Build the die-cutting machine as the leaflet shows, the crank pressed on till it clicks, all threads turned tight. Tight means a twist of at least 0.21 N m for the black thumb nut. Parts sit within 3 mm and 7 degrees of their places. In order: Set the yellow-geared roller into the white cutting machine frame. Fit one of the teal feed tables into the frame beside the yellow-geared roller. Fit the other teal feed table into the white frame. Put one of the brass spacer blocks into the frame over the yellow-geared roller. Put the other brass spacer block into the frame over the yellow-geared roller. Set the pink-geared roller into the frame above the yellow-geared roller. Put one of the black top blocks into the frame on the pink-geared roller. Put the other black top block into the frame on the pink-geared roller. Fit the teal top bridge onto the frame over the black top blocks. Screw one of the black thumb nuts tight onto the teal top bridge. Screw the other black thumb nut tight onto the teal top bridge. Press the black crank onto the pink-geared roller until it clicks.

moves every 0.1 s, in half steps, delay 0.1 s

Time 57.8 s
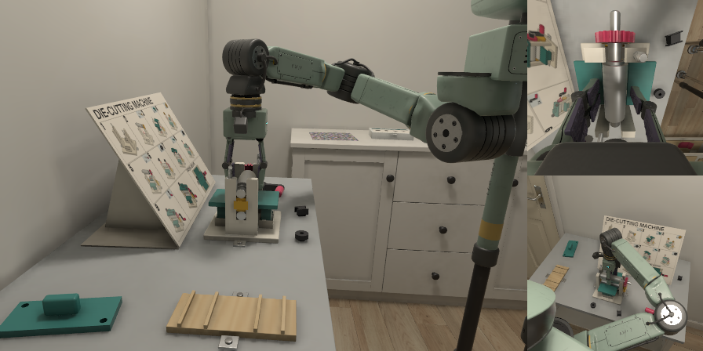C516 R491558443500600501600500492051e555510505

R504450501
R509438502
R519446506500490500500e520464499
R530468508500472500500e536464505
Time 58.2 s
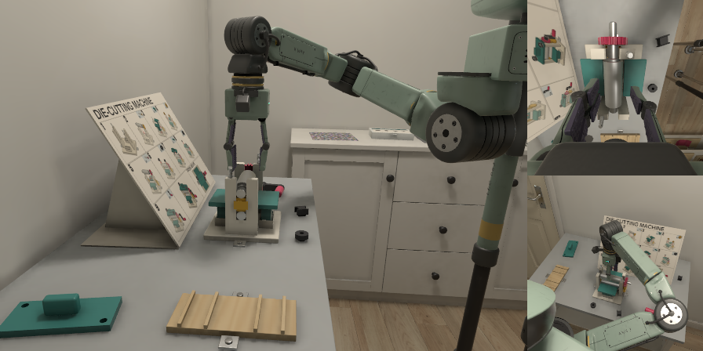C516 R494546443500600501600500495051e558504504

R547494513499456499500e542492516
R562514515499442499500e548522527
R569528519500434500500e562514526
R570534520500432500500e564522525
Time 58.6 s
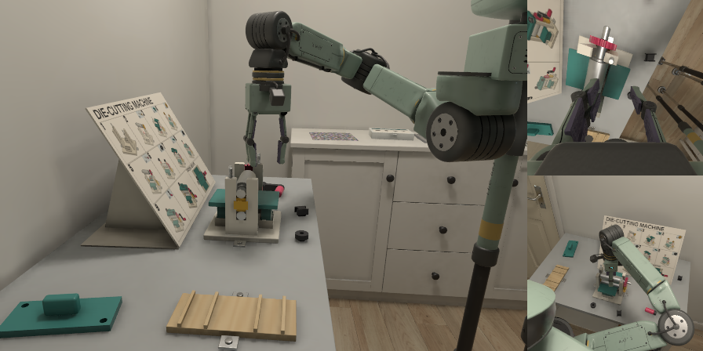C516 R506548447499600500593501536051e569504509

R568534520501432499500e565522523
R558534522501432499500e562518518
R547534523500432497500e551534519
R535536524500434497500e545528513
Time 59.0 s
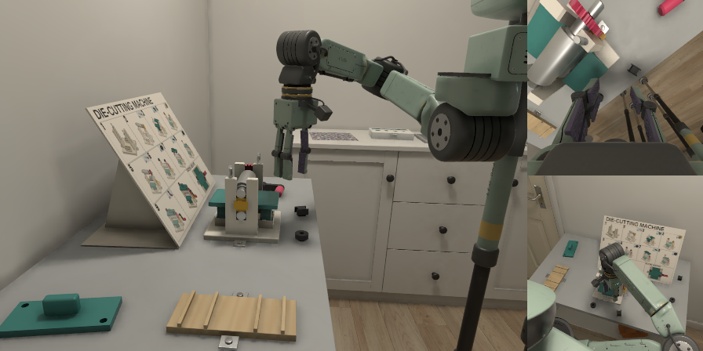C516 R519556451499600500563500578051e583510514

R524538524499432499500e544514508
R515534525500432500500
R510532525500432500500
R504534525501432499500
